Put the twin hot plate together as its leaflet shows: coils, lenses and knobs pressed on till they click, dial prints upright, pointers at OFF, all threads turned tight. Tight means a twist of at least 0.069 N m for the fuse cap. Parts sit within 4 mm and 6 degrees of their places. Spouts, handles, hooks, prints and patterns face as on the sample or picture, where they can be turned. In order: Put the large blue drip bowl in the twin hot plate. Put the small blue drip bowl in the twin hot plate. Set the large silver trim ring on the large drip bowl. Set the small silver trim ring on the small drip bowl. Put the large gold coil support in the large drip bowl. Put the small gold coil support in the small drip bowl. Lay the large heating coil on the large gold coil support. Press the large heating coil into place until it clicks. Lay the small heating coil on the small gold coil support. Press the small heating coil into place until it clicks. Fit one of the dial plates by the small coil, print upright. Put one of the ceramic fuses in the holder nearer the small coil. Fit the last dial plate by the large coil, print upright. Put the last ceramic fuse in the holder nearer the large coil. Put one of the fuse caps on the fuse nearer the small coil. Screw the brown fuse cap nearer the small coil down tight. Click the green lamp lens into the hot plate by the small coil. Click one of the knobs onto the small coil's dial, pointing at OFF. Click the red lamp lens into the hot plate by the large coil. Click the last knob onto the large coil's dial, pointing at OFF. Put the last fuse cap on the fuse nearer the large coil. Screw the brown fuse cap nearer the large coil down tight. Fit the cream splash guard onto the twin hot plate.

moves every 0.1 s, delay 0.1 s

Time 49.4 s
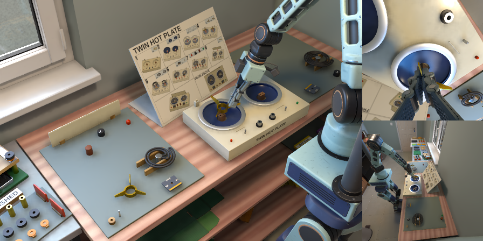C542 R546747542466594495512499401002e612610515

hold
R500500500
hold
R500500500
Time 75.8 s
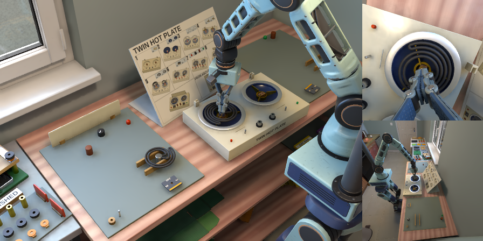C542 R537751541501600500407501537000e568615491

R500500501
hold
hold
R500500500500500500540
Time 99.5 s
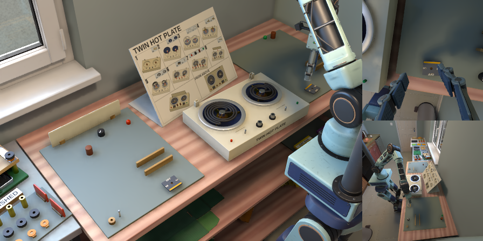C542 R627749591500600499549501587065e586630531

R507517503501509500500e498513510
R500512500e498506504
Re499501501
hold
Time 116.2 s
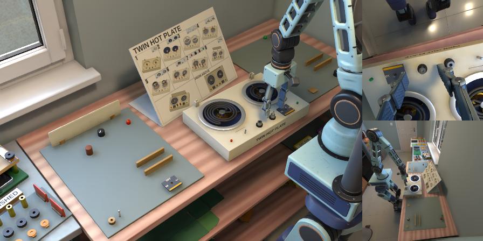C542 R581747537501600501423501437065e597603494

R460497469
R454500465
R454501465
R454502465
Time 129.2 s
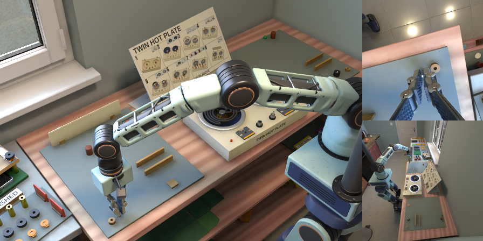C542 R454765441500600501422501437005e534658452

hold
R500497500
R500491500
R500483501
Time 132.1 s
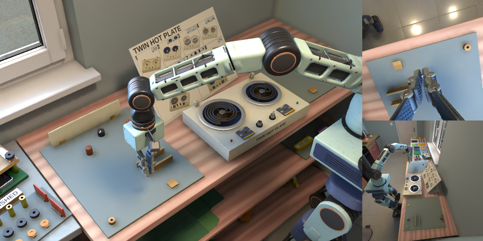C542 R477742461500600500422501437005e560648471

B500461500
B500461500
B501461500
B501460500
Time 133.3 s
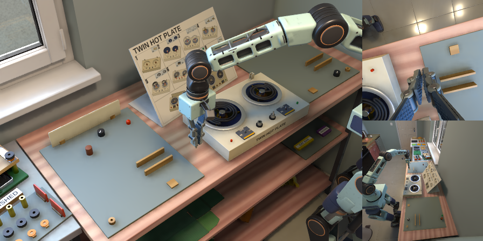C542 R514742491500600500422501437005e597648501

B500479500
B500481500
B500485500
B500488500
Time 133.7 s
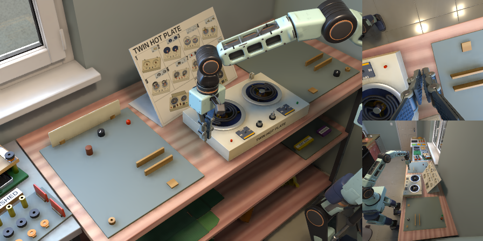C542 R521742497500600500422501437005e604648507

B500492500
B500495500
hold
hold
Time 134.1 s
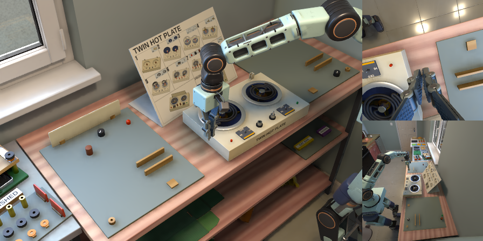C542 R523742499500600500422500437005e607648510

R507500504
R516499510
R527496517
R536496523
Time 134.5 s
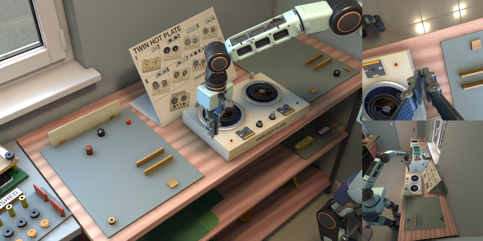C542 R526742500500600501422500437005e609643511

R541496526
R543496527
R543496526
R544497527
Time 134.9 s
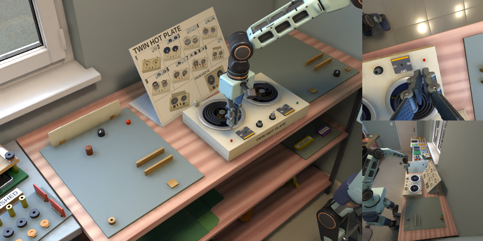C542 R545740512499600500422500437005e620627515

R543497527
R542498526
R536503523
R528509517
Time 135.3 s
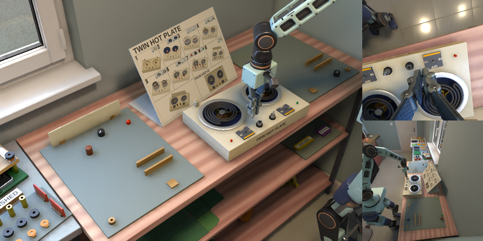C542 R563739523499600500422500437005e632615521

R515513509
R505513503500500499500
R500509500
hold
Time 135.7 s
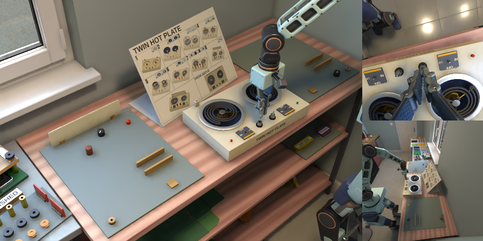C542 R569744527501600500422501437005e634614523

hold
hold
R500504500
R500509500501500499500
R500511500
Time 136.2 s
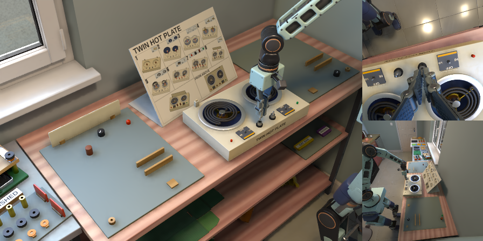C542 R569745527501600500422501437005e633614523

R500511499501500500500
R501510500
R501510500
R500507500
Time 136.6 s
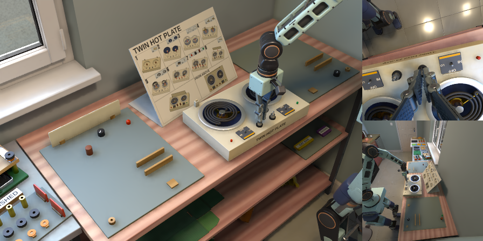C542 R569750527501600501422502437005e630617522

hold
hold
hold
R499500500500500500531
hold
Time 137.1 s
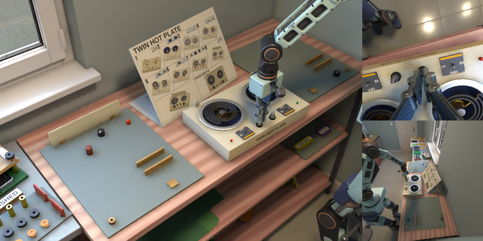C542 R569752527501600501422502437005e630617522

R500500500
hold
hold
hold
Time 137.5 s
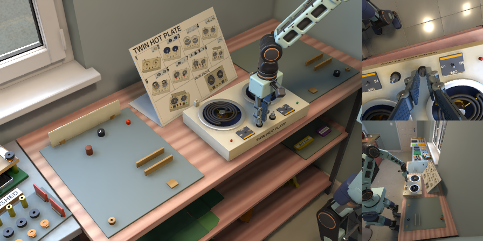C542 R569752527501600501422502437022e630617522

hold
hold
R500494501
R500485502
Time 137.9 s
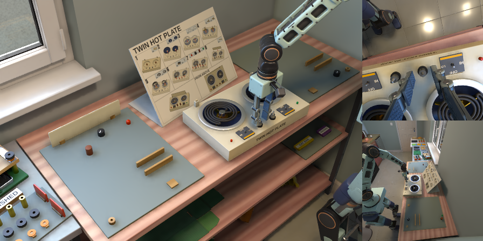C542 R569751527501600501422502437037e630617522

R503482514500499500500
R508488534501498501500
R512496550501498501500
R513499556501498501500
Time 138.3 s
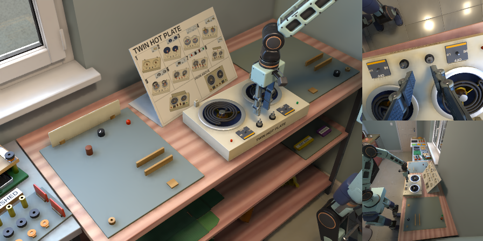C542 R571746533500600502423502436037e634614525

R512500555501498501500
R513501555501498501500
R513501556501498501500
R513501555502497501500
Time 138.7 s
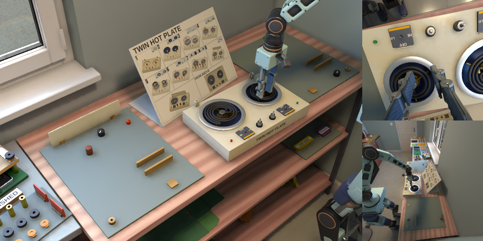C542 R577746561498600503426501433037e637613536

R513501555
R513500555502498501500
R513500557501498501500
R513500556501497501500
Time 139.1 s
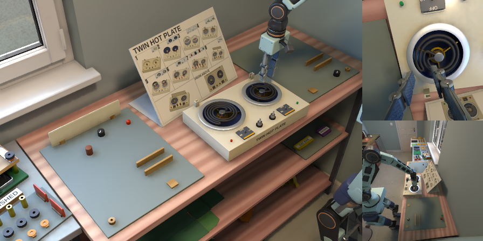C542 R583746585497600505428501430037e639614546

R512501555502497501500
R512501555502498501500
R513500556502498502500
R514501557502498502500
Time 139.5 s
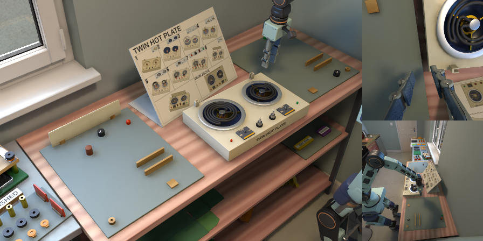C542 R588746609495600506431500428037e641617558

R513500556502498501500
R513500556501497501500
R513501556501497501500
R513501556502498502500
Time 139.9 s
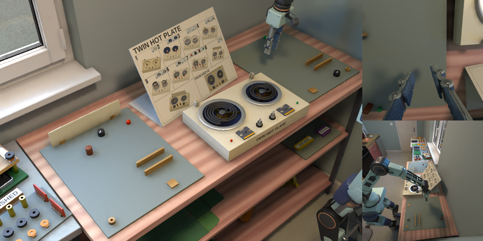C542 R594746633493600506434500425037e644623571

R513501556502498502500
R513501556502498502500
R513501556502498501500
R512500555501498501500
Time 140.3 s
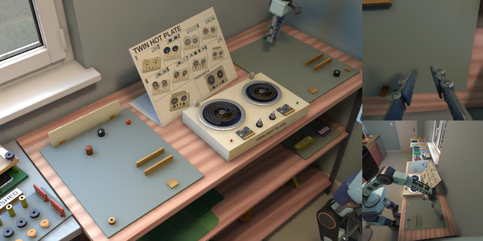C542 R599747654490599508436500423037e647632585

R512500556501497502500
R513501557502497502500
R511502551502498502500
R509503543502499501500
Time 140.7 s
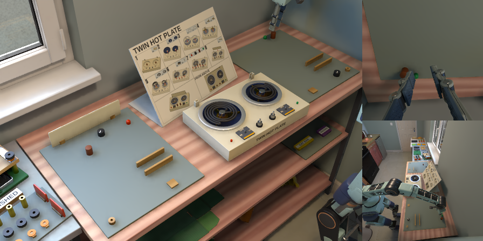C542 R606747681488599508440499420037e651648598

R508505538502499501500
R505510526502499501500
R502516513
R499513503
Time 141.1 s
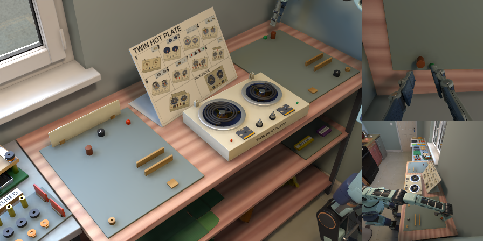C542 R609751694487599509441499419037e653669607

hold
R499500501
hold
hold
